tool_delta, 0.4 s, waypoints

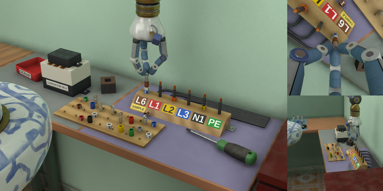R 12 422 914, 0 100 -1, -96 0 28, 1, tips 0 -13 147, 11 7 146, 0 0 140. Base. Camera 1243, 0 48 88, 100 -1 0

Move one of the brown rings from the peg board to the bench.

R504486491500500500517t500496500i503502500m485508506 B500500500
